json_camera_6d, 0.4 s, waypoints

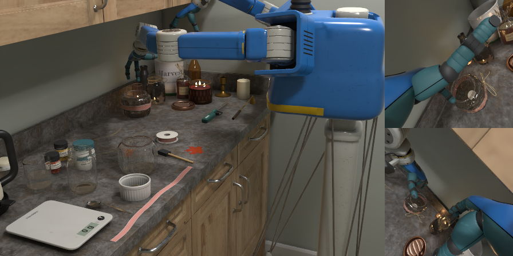R -29 -383 2020, 2 94 34, -95 -9 29, 96, tips 15 -12 123, 21 106 124, 4 106 125. L -216 -197 1954, 2 94 33, 59 26 -77, 52, tips 123 -14 25, 17 -52 126, 4 -110 125. Camera 652, -2 -94 -34
{"right": {"position": [-0.029, -0.383, 2.020], "rotation": [-0.306, 0.327, -0.894, -0.952, -0.085, 0.295], "gripper": 0.096, "thumb": [0.015, -0.012, 0.123], "index": [0.021, 0.106, 0.124], "middle": [0.004, 0.106, 0.125]}, "left": {"position": [-0.216, -0.197, 1.954], "rotation": [0.807, -0.214, 0.550, 0.590, 0.258, -0.765], "gripper": 0.052, "thumb": [0.123, -0.014, 0.025], "index": [0.017, -0.052, 0.126], "middle": [0.004, -0.110, 0.125]}}

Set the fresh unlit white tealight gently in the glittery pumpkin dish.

{"right": {"position": [-0.030, -0.383, 2.019], "rotation": [-0.306, 0.330, -0.893, -0.952, -0.086, 0.295], "gripper": 0.096, "thumb": [0.015, -0.012, 0.123], "index": [0.021, 0.106, 0.124], "middle": [0.004, 0.106, 0.125]}, "left": {"position": [-0.217, -0.185, 1.913], "rotation": [0.807, -0.218, 0.549, 0.590, 0.253, -0.767], "gripper": 0.052, "thumb": [0.123, -0.014, 0.026], "index": [0.016, -0.054, 0.126], "middle": [0.004, -0.110, 0.125]}}
